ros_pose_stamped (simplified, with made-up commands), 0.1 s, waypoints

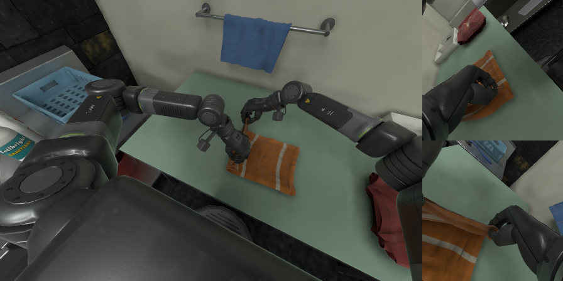R 523 73 95, 1 6 -100, 9 99 6, 0, tips 17 45 122, 22 59 126, 4 55 124, -12 51 122, -28 53 109. L 326 67 92, -1 5 -100, -6 100 5, 0, tips 18 -47 121, 22 -60 126, 4 -56 124, -13 -52 122, -27 -54 109. Base. Head 26 54. Camera 75 34 577, 49 25 -83, 43 -90 -2
right_pose: {position: {x: 0.5231, y: 0.0731, z: 0.0954}, orientation: {x: 0.043, y: 0.999, z: 0.032, w: 0.002}}
right_gripper: {position: 0.0000}
right_thumb: {thumb_x: 0.0169, thumb_y: 0.0454, thumb_z: 0.1216}
right_index: {index_x: 0.0222, index_y: 0.0595, index_z: 0.1262}
right_middle: {middle_x: 0.0041, middle_y: 0.0551, middle_z: 0.1241}
right_ring: {ring_x: -0.0124, ring_y: 0.0511, ring_z: 0.1219}
right_little: {little_x: -0.0279, little_y: 0.0531, little_z: 0.1090}
left_pose: {position: {x: 0.3264, y: 0.0667, z: 0.0923}, orientation: {x: 0.028, y: -0.999, z: -0.024, w: 0.002}}
left_gripper: {position: 0.0000}
left_thumb: {thumb_x: 0.0178, thumb_y: -0.0469, thumb_z: 0.1212}
left_index: {index_x: 0.0219, index_y: -0.0602, index_z: 0.1259}
left_middle: {middle_x: 0.0042, middle_y: -0.0561, middle_z: 0.1245}
left_ring: {ring_x: -0.0128, ring_y: -0.0521, ring_z: 0.1218}
left_little: {little_x: -0.0272, little_y: -0.0545, little_z: 0.1092}
base: {forward: 0.0000, left: 0.0000, turn_left: 0.000}
head: {pan: 0.449, tilt: 0.949}

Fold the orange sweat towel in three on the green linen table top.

right_pose: {position: {x: 0.5217, y: 0.0436, z: 0.0842}, orientation: {x: 0.043, y: 0.997, z: 0.061, w: 0.001}}
right_thumb: {thumb_x: 0.0187, thumb_y: 0.0656, thumb_z: 0.1116}
right_index: {index_x: 0.0202, index_y: 0.0407, index_z: 0.1181}
right_middle: {middle_x: 0.0041, middle_y: 0.0497, middle_z: 0.1212}
right_ring: {ring_x: -0.0124, ring_y: 0.0519, ring_z: 0.1219}
right_little: {little_x: -0.0277, little_y: 0.0540, little_z: 0.1090}
left_pose: {position: {x: 0.3301, y: 0.0455, z: 0.0807}, orientation: {x: 0.028, y: -0.999, z: -0.047, w: 0.003}}
left_thumb: {thumb_x: 0.0188, thumb_y: -0.0654, thumb_z: 0.1118}
left_index: {index_x: 0.0200, index_y: -0.0428, index_z: 0.1187}
left_middle: {middle_x: 0.0047, middle_y: -0.0493, middle_z: 0.1214}
left_little: {little_x: -0.0280, little_y: -0.0553, little_z: 0.1092}
base: {forward: 0.0000, left: 0.0004, turn_left: 0.000}
head: {pan: 0.446, tilt: 0.949}
